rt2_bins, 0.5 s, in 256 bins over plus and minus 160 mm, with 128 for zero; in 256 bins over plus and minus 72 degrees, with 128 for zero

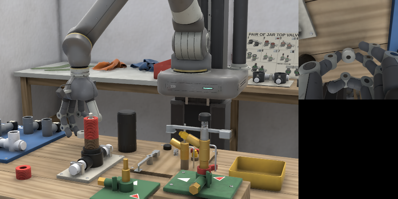R 424 -256 57, -1 0 -100, -26 -96 0, 30, tips 0 -27 176, 30 32 178, 0 26 180, -30 -25 119. Camera 1680 459 456, -91 -35 -21, -36 93 -1

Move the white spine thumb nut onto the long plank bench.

0 128 128 103 128 128 128 230 128 128 128 128 128 128 128 128 128 128 128 128
